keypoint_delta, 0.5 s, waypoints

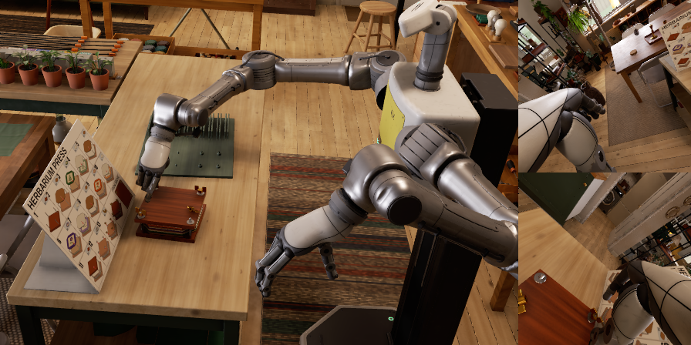R -242 966 1335, -21 98 3, -17 -1 -99, 31, tips 13 18 134, 16 83 135, 7 47 80, -11 44 71. L 103 699 743, 0 100 1, 97 0 26, 104, tips 9 10 133, 25 -112 135, 6 -113 135, -11 -113 131. Base. Camera 1107, 3 55 83, 100 -6 0

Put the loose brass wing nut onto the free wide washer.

R595508543415474447461474460t499499500i500500501m500500500r500500500 L500500500501500500501500500 B500500500
